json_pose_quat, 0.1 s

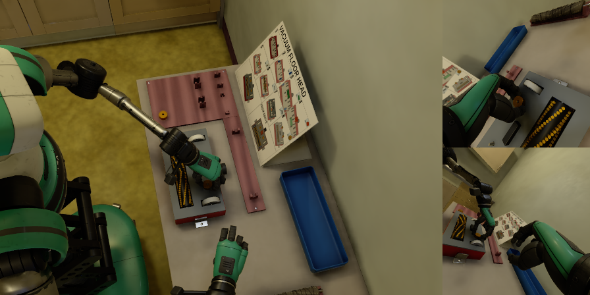R 476 -222 953, 32 56 -77, 36 68 64, 23, tips 15 28 125, 24 66 126, 6 66 125, -10 41 66, -21 39 60. L 486 1 823, 1 -1 -100, -87 48 -1, 21, tips 18 -27 125, 24 -63 125, 6 -63 125, -10 -43 56, -22 -41 51. Base. Camera 295 -560 2171, 17 44 -88, 96 -27 5
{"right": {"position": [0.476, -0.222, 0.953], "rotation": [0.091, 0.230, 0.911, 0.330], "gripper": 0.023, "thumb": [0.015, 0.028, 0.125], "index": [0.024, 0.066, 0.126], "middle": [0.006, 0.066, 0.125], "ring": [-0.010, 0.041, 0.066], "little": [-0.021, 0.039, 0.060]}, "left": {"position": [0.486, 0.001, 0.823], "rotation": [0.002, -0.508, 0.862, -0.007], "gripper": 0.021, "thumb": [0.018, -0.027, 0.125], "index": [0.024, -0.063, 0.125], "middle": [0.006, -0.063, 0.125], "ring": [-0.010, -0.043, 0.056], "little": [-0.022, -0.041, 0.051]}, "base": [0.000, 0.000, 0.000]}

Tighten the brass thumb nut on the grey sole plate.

{"right": {"position": [0.477, -0.222, 0.953], "thumb": [0.015, 0.028, 0.124], "little": [-0.022, 0.039, 0.060]}, "left": {"position": [0.487, 0.000, 0.825], "rotation": [0.002, -0.462, 0.887, -0.007], "gripper": 0.006, "thumb": [0.009, -0.050, 0.117], "index": [0.023, -0.054, 0.122], "middle": [0.006, -0.056, 0.121], "little": [-0.021, -0.041, 0.051]}}
